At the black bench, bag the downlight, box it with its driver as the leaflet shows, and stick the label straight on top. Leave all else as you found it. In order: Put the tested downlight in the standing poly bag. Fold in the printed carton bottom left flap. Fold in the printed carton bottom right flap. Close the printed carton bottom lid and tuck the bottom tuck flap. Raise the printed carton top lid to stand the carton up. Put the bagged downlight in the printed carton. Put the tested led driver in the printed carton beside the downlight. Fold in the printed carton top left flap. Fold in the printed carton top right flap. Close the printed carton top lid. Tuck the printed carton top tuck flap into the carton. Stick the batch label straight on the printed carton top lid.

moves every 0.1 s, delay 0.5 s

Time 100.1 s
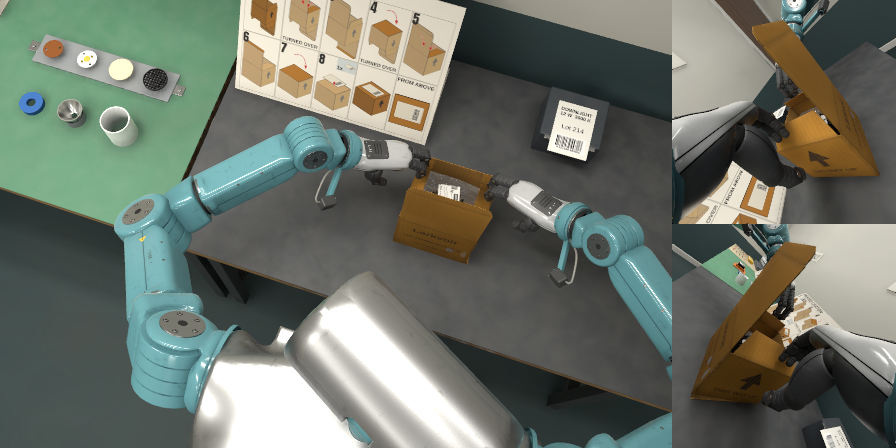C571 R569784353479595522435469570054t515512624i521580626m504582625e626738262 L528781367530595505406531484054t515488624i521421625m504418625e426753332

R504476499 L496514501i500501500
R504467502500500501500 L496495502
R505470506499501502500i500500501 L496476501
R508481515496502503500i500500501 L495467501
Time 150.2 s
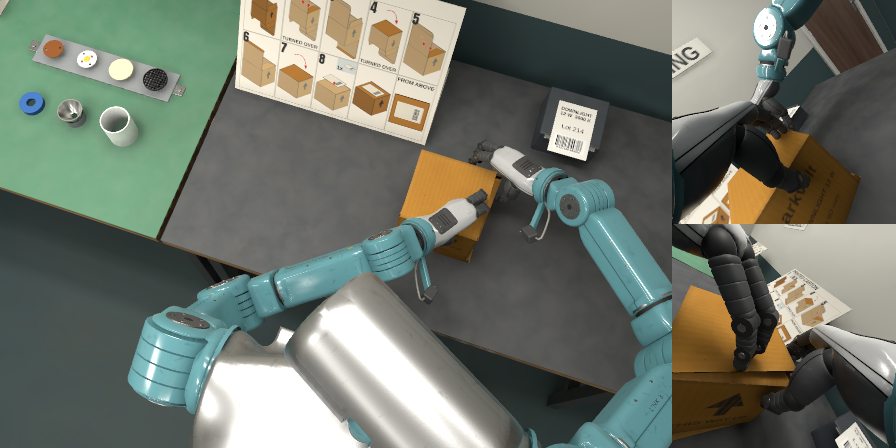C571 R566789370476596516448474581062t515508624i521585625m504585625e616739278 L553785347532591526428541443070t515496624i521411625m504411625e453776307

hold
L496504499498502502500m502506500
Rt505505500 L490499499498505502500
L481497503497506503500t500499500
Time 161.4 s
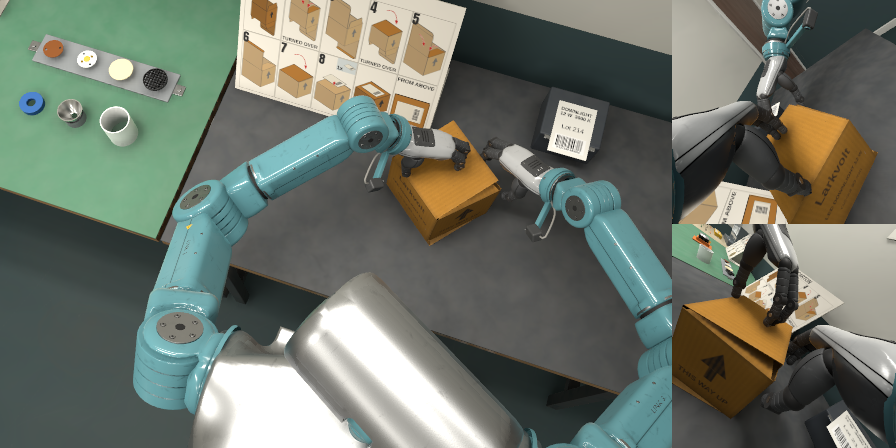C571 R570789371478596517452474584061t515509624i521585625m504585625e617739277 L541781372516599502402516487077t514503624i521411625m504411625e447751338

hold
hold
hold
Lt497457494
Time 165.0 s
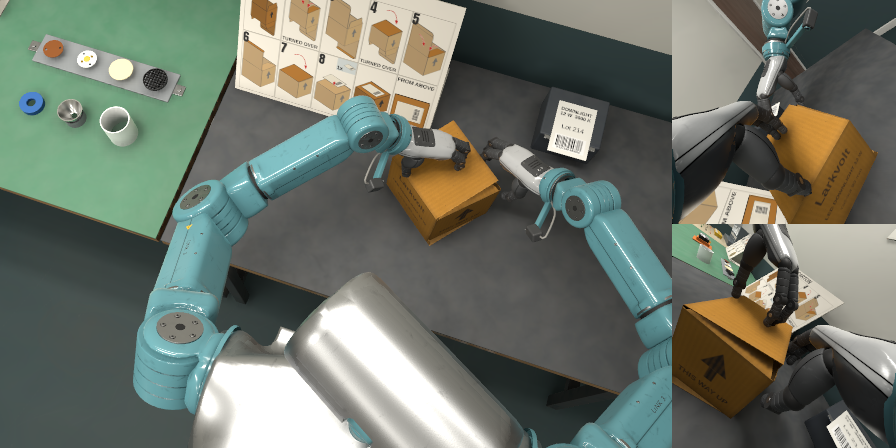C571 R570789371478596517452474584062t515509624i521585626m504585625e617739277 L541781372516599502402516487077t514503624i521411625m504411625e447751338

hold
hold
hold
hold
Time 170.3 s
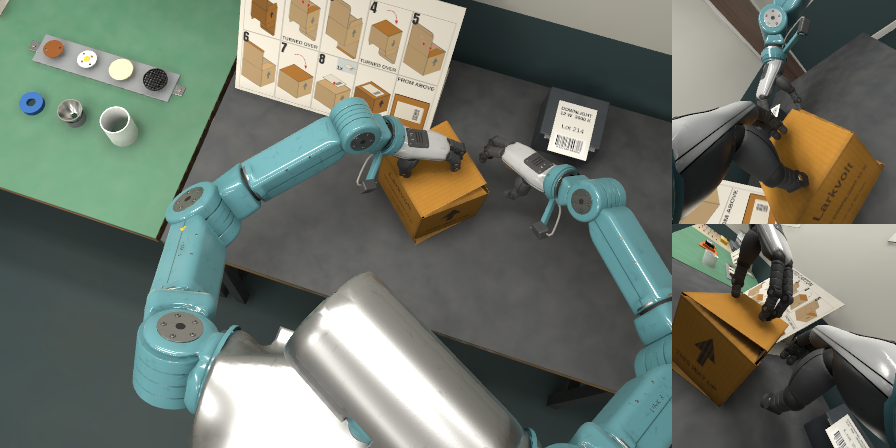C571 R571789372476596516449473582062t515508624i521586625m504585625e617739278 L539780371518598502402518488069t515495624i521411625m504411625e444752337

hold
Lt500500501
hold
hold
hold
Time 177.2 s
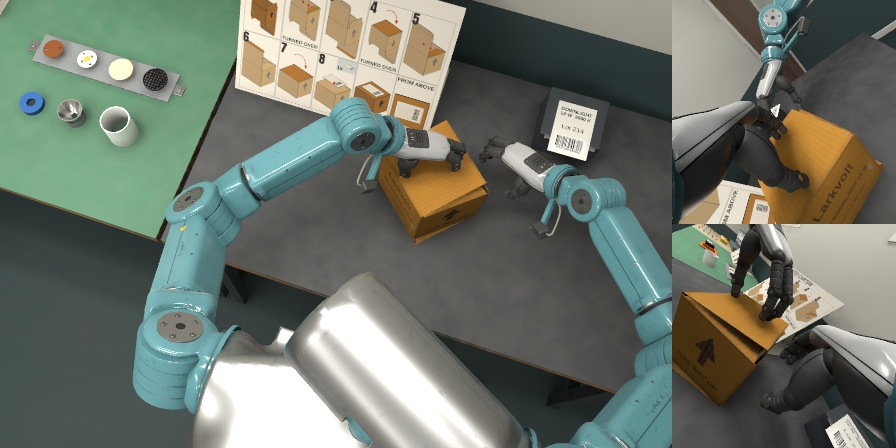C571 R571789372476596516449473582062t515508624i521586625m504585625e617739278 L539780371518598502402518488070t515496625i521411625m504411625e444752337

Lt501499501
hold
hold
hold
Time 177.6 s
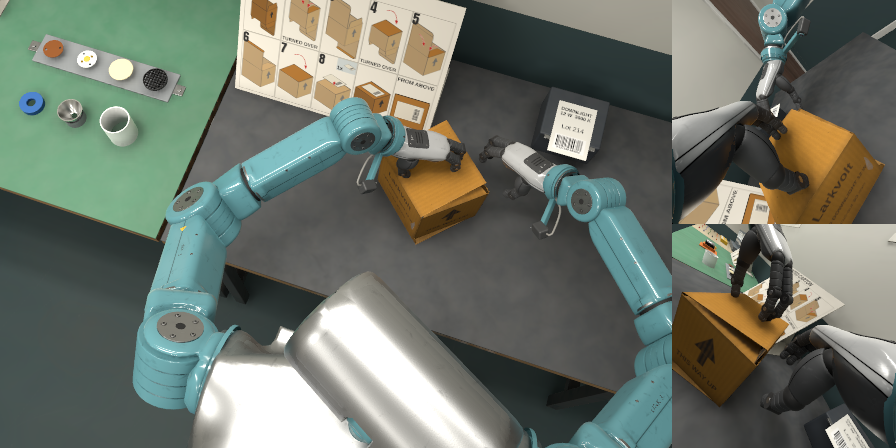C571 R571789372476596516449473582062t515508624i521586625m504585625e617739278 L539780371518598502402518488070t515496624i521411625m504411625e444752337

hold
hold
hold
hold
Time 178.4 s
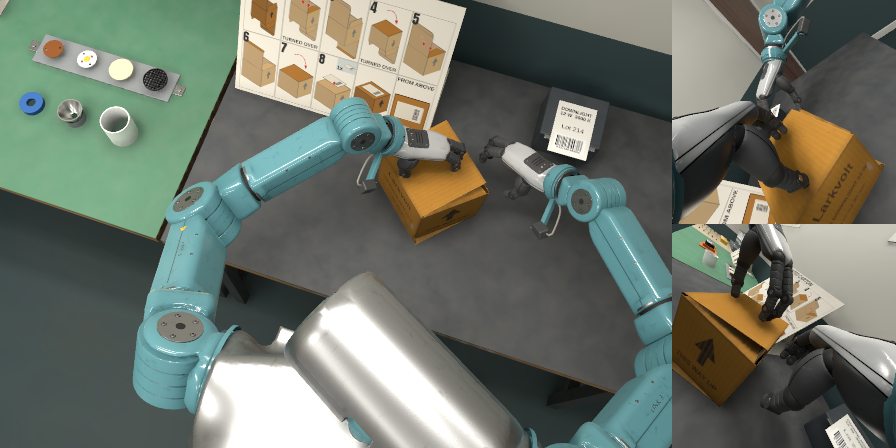C571 R571789372476596516449473582062t515508624i521586625m504585625e617739278 L539780371518598502402518488070t515496624i521411625m504411625e444752337

hold
hold
hold
hold
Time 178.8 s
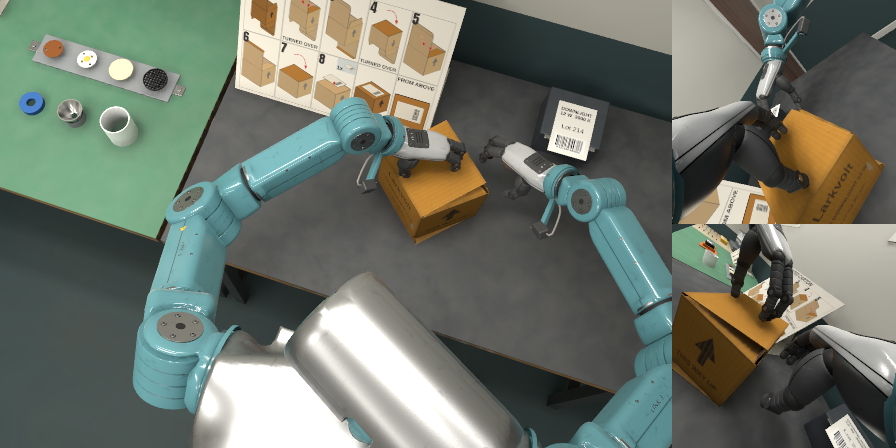C571 R571789372476596516449473582062t515508624i521586625m504585625e617739278 L539780371518598502402518488070t515496624i521411625m504411625e444752337

hold
hold
hold
hold
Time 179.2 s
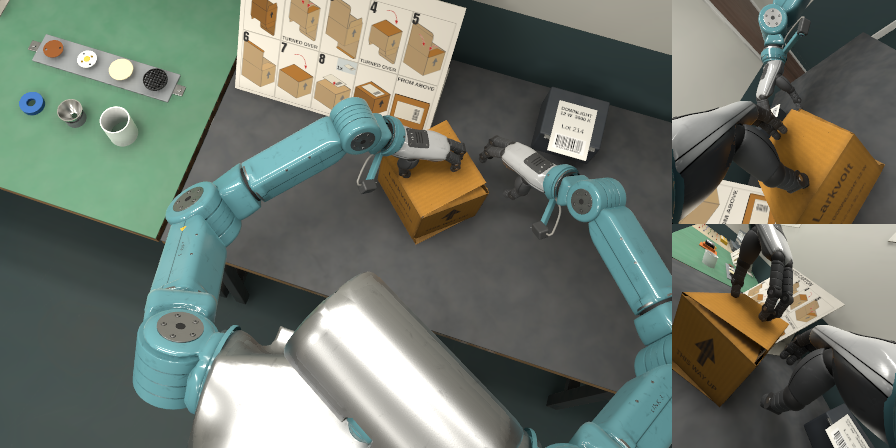C571 R571789372476596516449473582062t515508624i521586625m504585625e617739278 L539780371518598502402518488070t515496624i521411625m504411625e444752337

hold
hold
hold
hold
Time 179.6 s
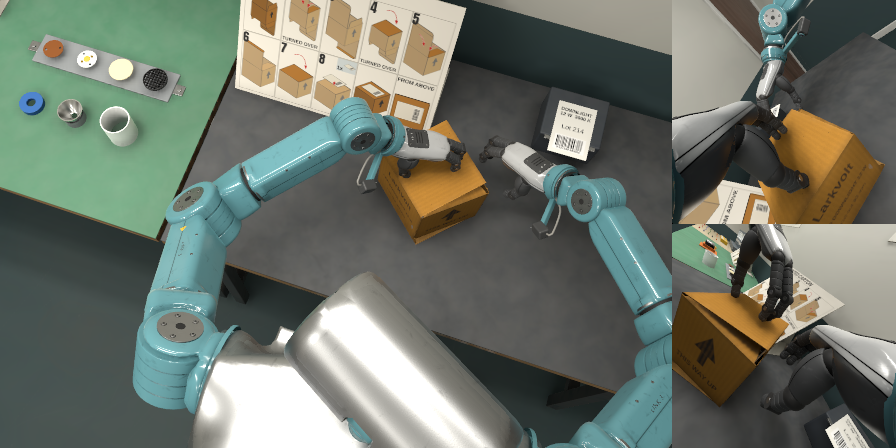C571 R571789372476596516449473582062t515508624i521586625m504585625e617739278 L539780371518598502402518488070t515496624i521411625m504411625e444752337

Lt500499500
hold
hold
hold
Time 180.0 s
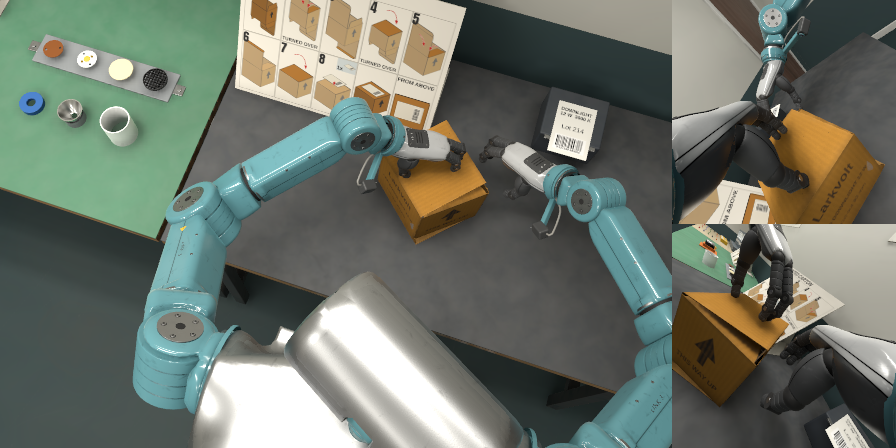C571 R571789372476596516449473582062t515508624i521586625m504585625e617739278 L539780371518598502402518488070t515496624i521411625m504411625e444752337

hold
hold
hold
hold
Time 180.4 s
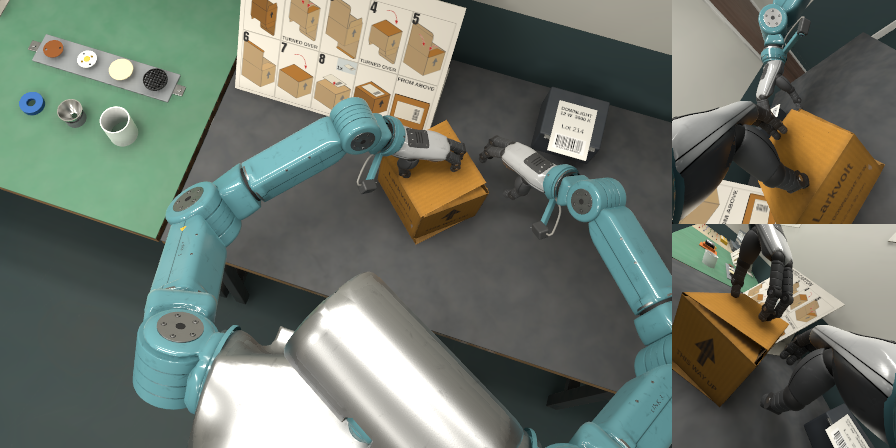C571 R571789372476596516449473582062t515508624i521586625m504585625e617739278 L539780371518598502402518488070t515496624i521411625m504411625e444752337

hold
Lt501499500
hold
Rt500499500m500501500
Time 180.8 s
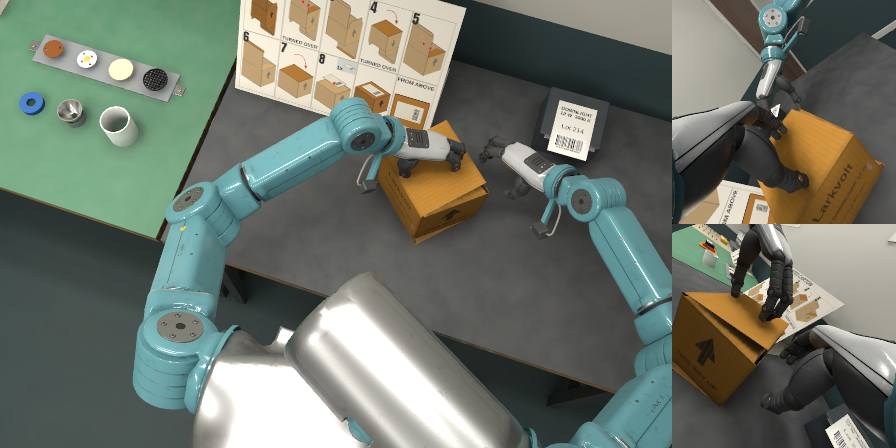C571 R571789372476596516449473582062t515508624i521586625m504585625e617739278 L539780371518598502402518488070t515496624i521411625m504411625e444752337

Rt500498500i500502500m500502500 L500501501501496497500
L499501502501490493500
R497494496503504499500 L497500502502486490500
R492485489507509499500 L496501501503485489500
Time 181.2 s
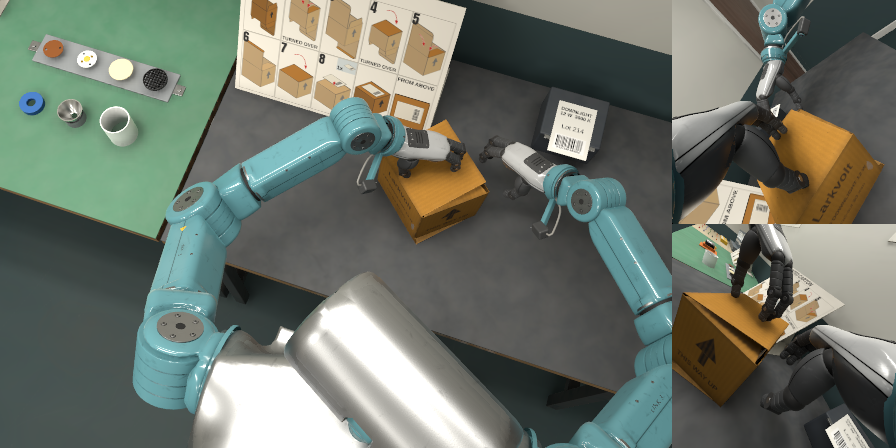C571 R571789372476596516449473582062t515508624i521586625m504585625e617739278 L539780371518598502402518488070t515496624i521411625m504411625e444752337

R487479483510511500500 L497502500504485489500
R484480482511510500500 L498502500504484489500
R482487486510509500500 L498503501503484491500
R479496490508508500500 L498504502502484495500t502500501
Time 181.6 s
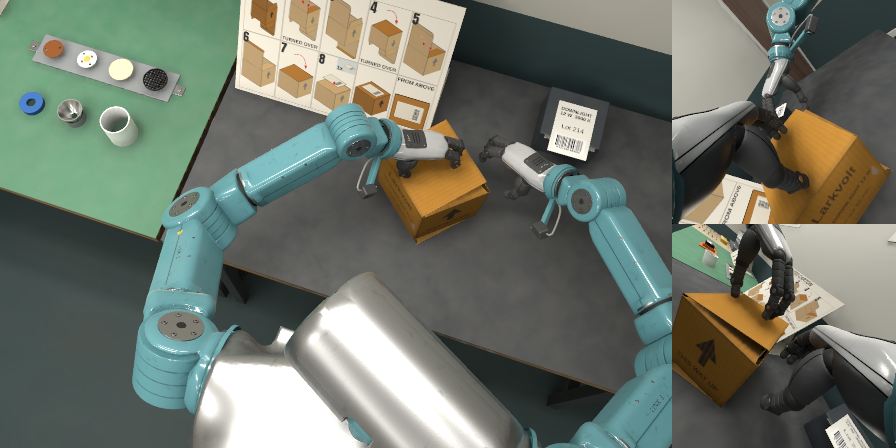C571 R571788371477596518451473583065t515507624i521587625m504587625e618739277 L538779372525597506406526477070t515496624i521411625m504411625e441755334

R480502494506506500500 L500505502501485498500
R485505497504504500500 L501505501501486499500t503501501
R491507501 L501505501500489499500
R495508505 L501506500500493499500t505501500
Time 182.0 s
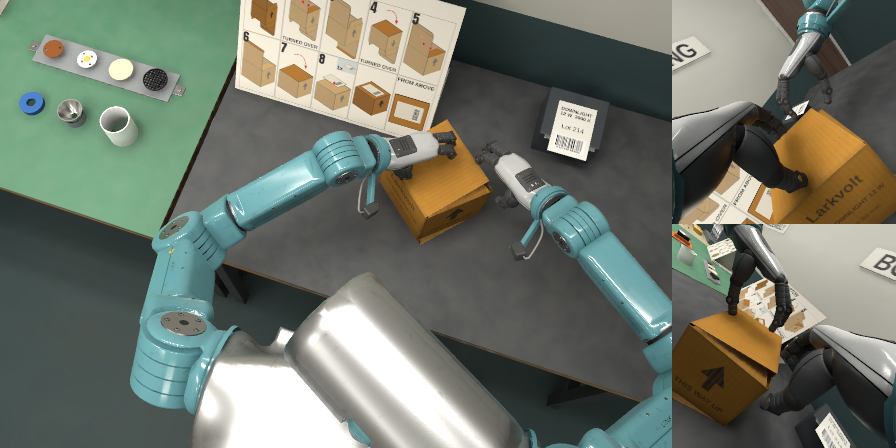C571 R564780365482592535463460584065t515507624i521587625m504587625e621742267 L537778373535592518418540459069t514495624i521411625m504411625e437763326

R497507505 L500506501
R499504503 Lt505502500
R500502502
L501505500
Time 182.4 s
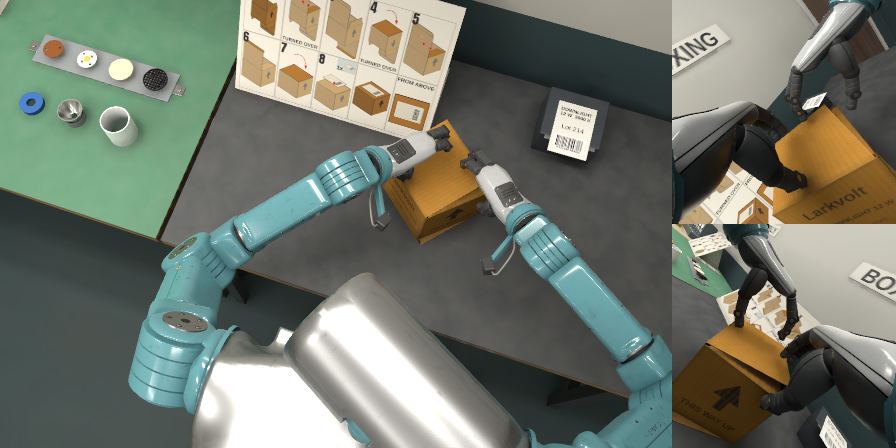C571 R558782363484589542468455584065t515507624i521587625m504587625e616751264 L537778374532591525427541445068t514494625i521411625m504411625e441768321

Lt505503500
hold
Lt505503500
Lt505503500
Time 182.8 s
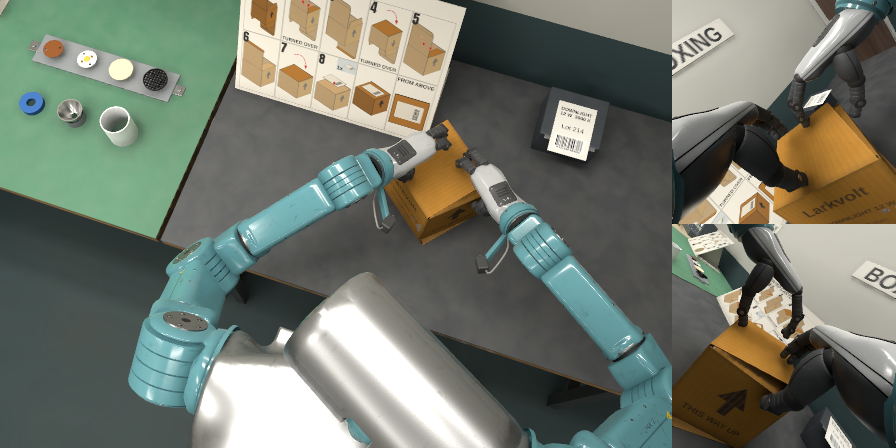C571 R557784365484589542468455584065t515507624i521587625m504587625e615752266 L536778374532591526429541443068t514494625i521411625m504411625e442769320

Lt505504500
L501505499500499499500
R501500500
hold
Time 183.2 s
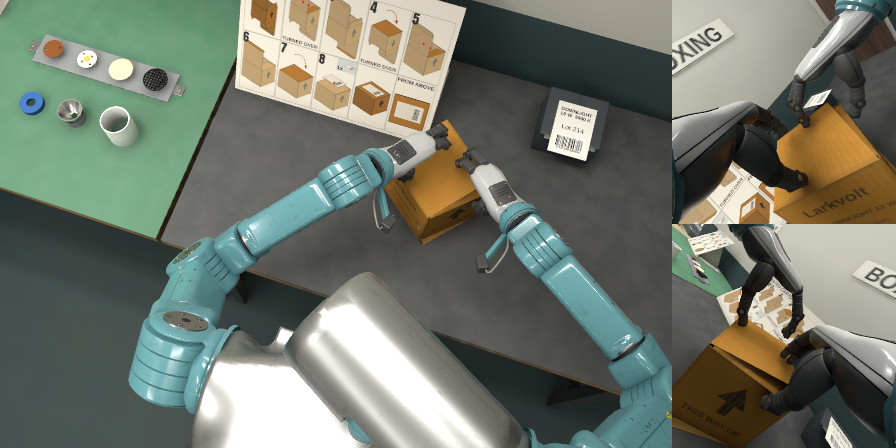C571 R557784365484589542468455584066t515507624i521587625m504587625e615752266 L536778374532591526429541443069t515495624i521411625m504411625e442769320

hold
hold
Lt505505500
hold
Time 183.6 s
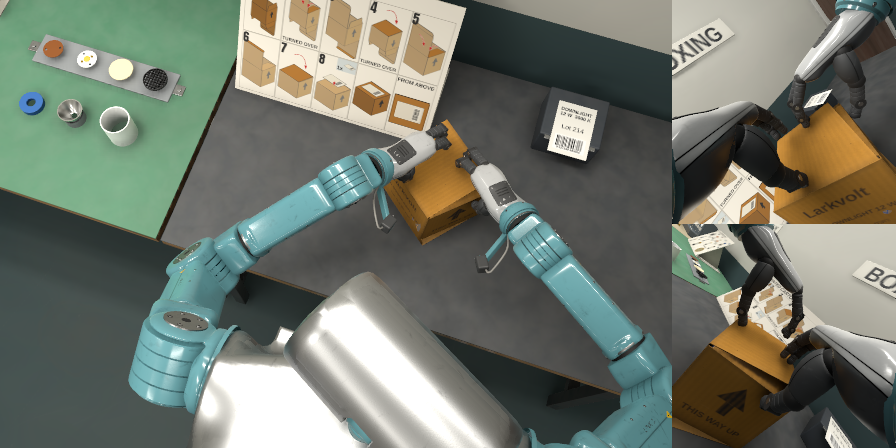C571 R557784365484589542468455584066t515507624i521587625m504587625e615752266 L536778374532591526429541443069t515495624i521411625m504411625e442769320

Lt505505499
hold
Lt505505499
hold
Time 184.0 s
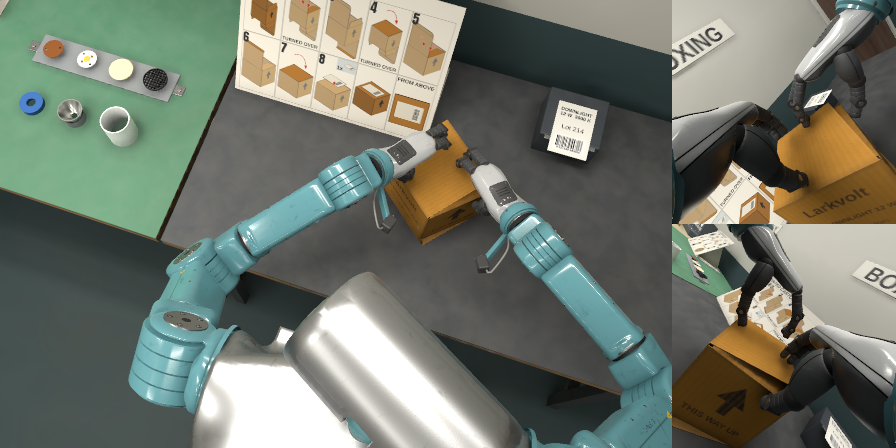C571 R557784365484589542468455584066t515507624i521587625m504587625e615752265 L536778374532591526429541443069t515495625i521411625m504411625e442769320

Lt504505500
hold
Lt503505501
hold
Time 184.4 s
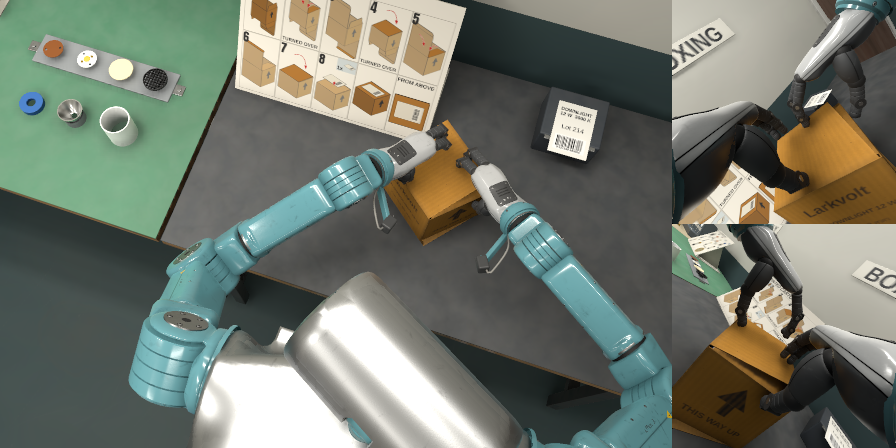C571 R557784365484589542468455584066t515507624i521587625m504587625e615752265 L536778374532591526429541443069t516495624i521411625m504411625e442769319

hold
Lt502506500
hold
hold
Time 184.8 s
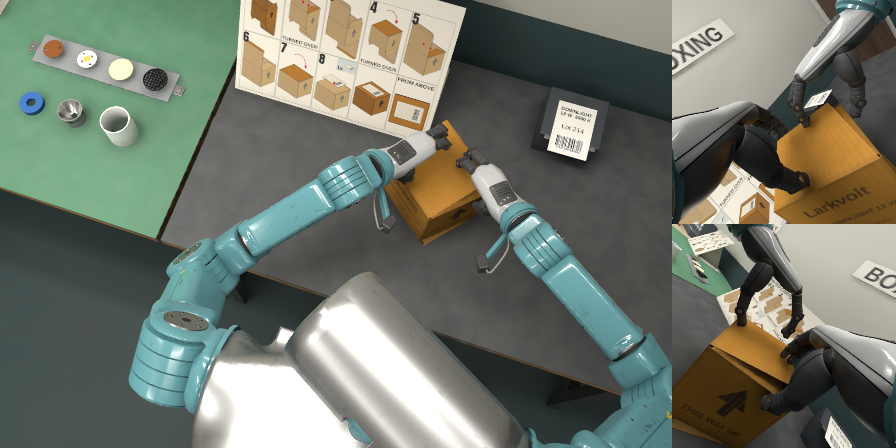C571 R557784365484589542468455584066t515506624i521587625m504587625e615752265 L536778374532591526429541443070t516495624i521411625m504411625e442769319

hold
hold
Lt502506499
hold
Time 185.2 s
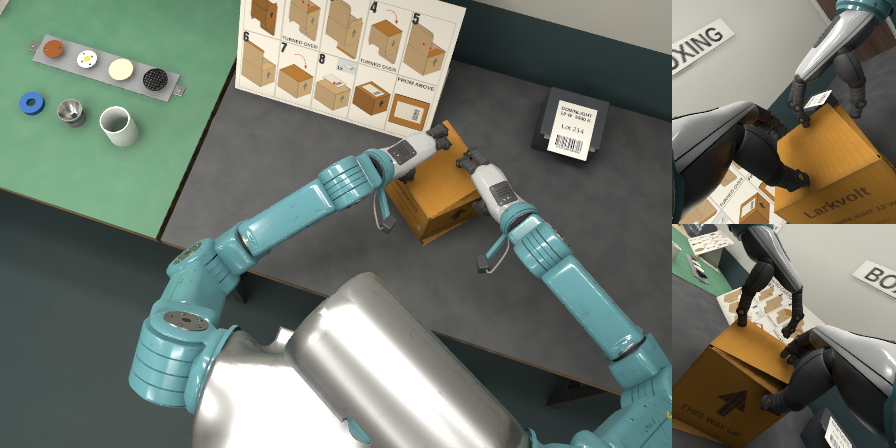C571 R557784365484589542468455584066t515506624i521587625m504587625e615752265 L537778374532591526429541443069t516495625i521411625m504411625e442769319

Lt501506499
hold
hold
hold
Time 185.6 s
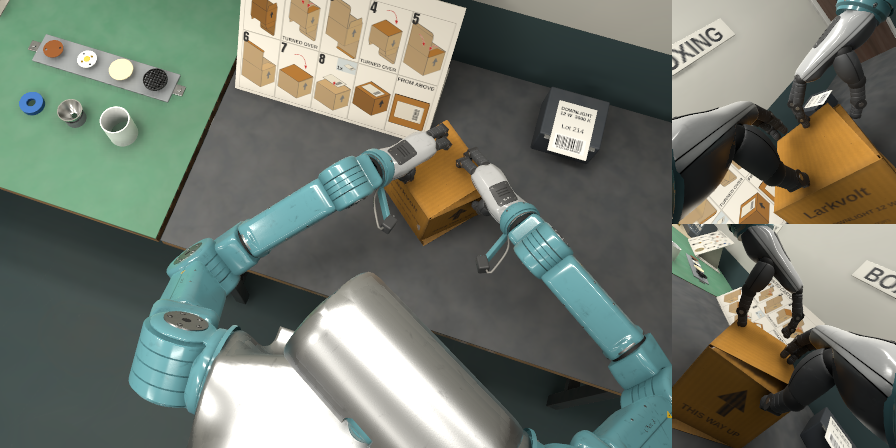C571 R557784365484589542468455584066t515506624i521587625m504587625e615752265 L537778374532591526429541443069t516495625i521411625m504411625e442769319

hold
Lt501506500
hold
hold
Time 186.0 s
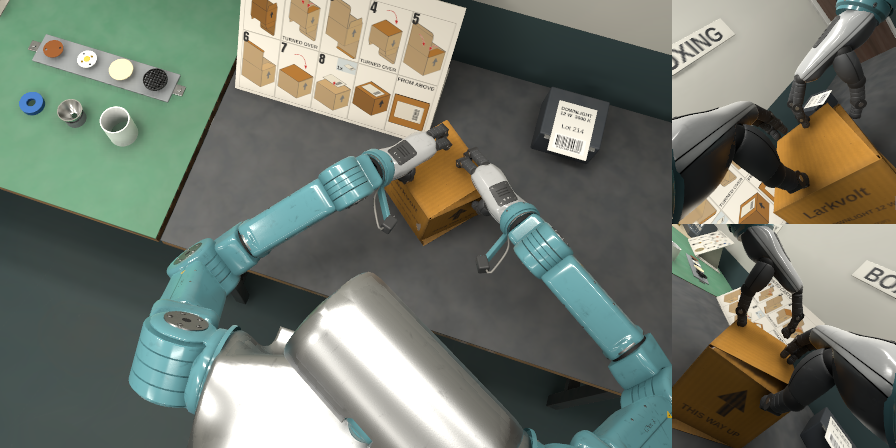C571 R557784365484589542468455584066t515506624i521587625m504587625e615752265 L537778374532591526429541443070t516496624i521411625m504411625e442769319

hold
L500506500
hold
hold
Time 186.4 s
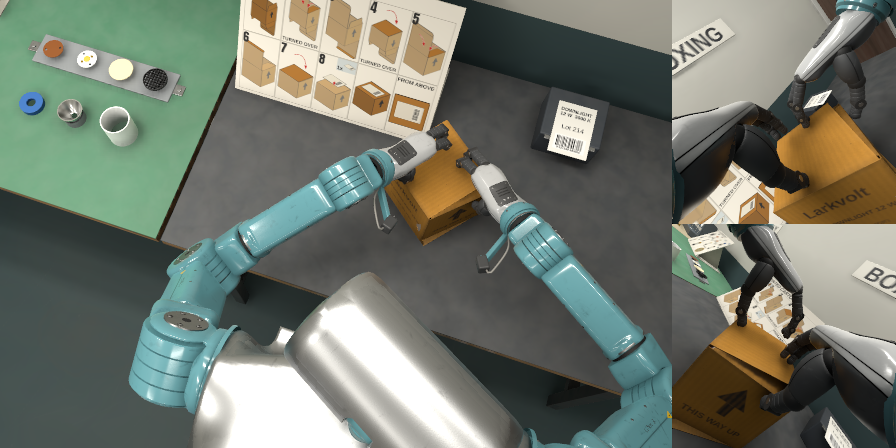C571 R557784365484589542468455584066t515506624i521587625m504587625e615752265 L537778374532591526429541442070t516496624i521411625m504411625e442769319

hold
hold
Lt500507499
hold
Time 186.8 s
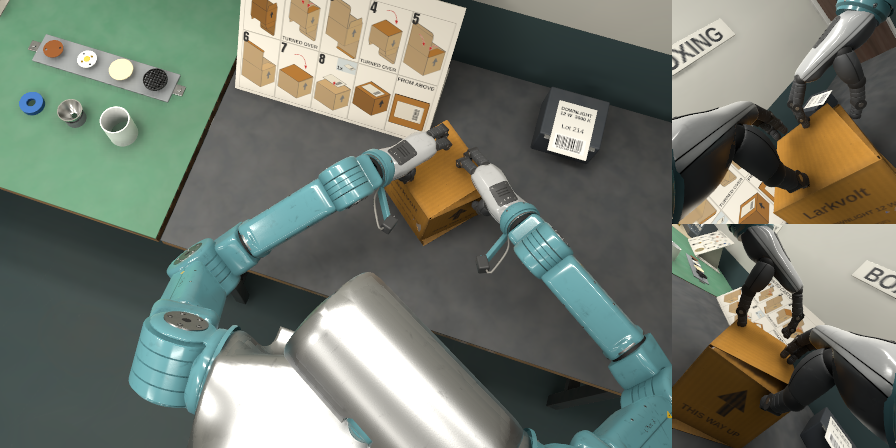C571 R557784365484589542468455584066t515506624i521587625m504587625e615752265 L537778374532591526429541442070t515495625i521411625m504411625e442769319

hold
hold
hold
hold
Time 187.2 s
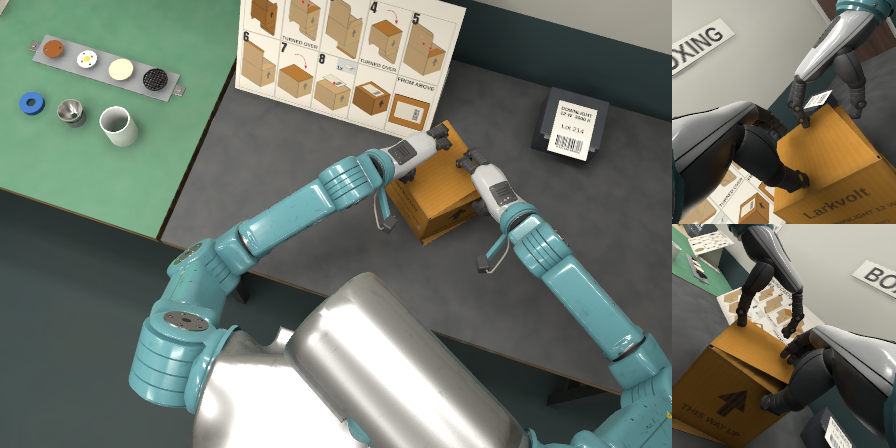C571 R557784365484589542468455584066t515506624i521587625m504587625e615752265 L537778374532591526429541442070t515496625i521411625m504411625e442769319

hold
hold
hold
hold
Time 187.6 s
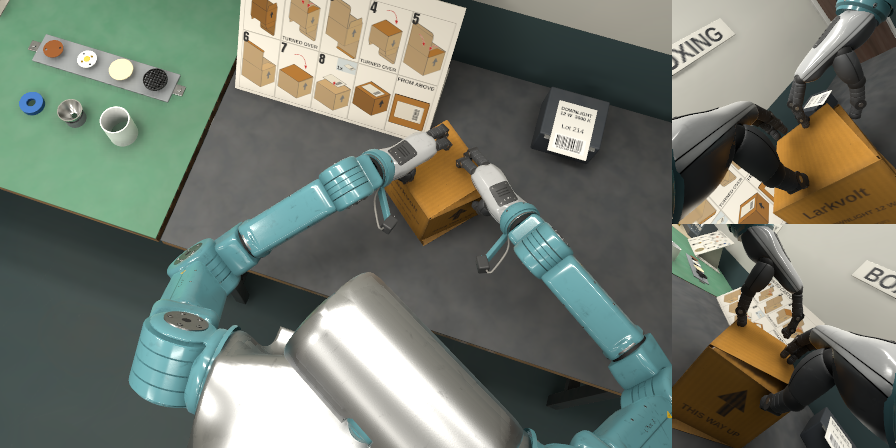C571 R557784365484589542468455584066t515506624i521587625m504587625e615752265 L537778374532591526429541442070t515496624i521411625m504411625e442769319

hold
Lt501506500
hold
hold
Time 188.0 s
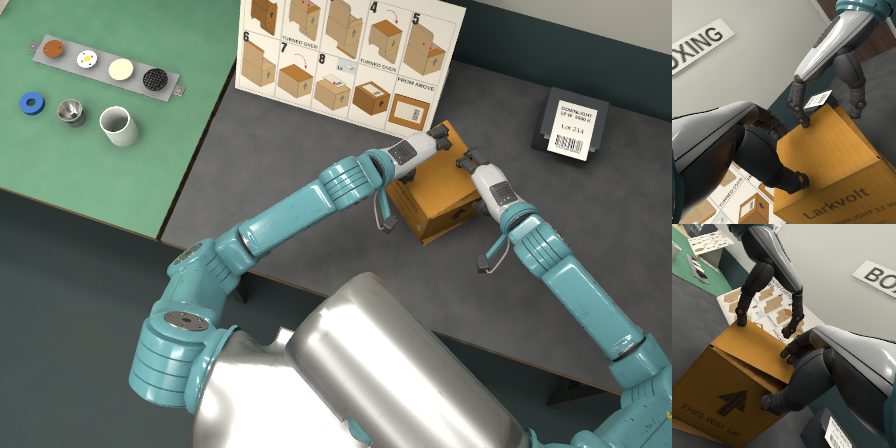C571 R557784365484589542468455584066t515506624i521587625m504587625e615752265 L537778374532591526429541442070t515496624i521411625m504411625e442769319

Lt501505499
hold
hold
hold
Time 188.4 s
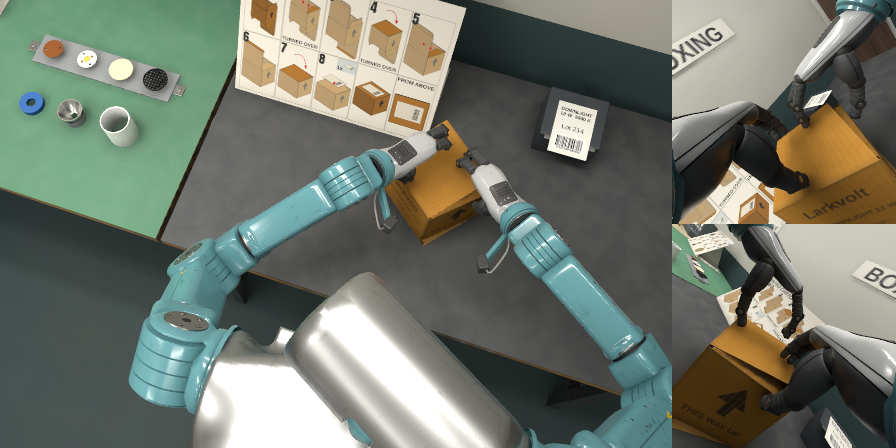C571 R557784365484589542468455584066t515506624i521587625m504587625e615752265 L537778374532591526429541442070t515496624i521411625m504411625e442769319

Lt501504500
hold
R500501501 L500500500
L500491500t501503500
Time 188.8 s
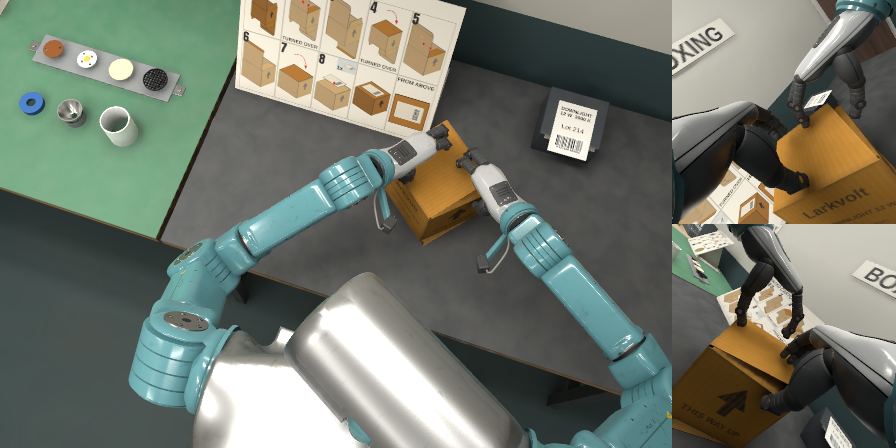C571 R557784365484589542468455584066t515506624i521587625m504587625e615752265 L537778374532591526429541442070t515496624i521411625m504411625e442769319

L499488509498501501500
L496492522494502504500t499499500
R500501500 L493501532489504507500t499498501
L492505537487505508500t499498501
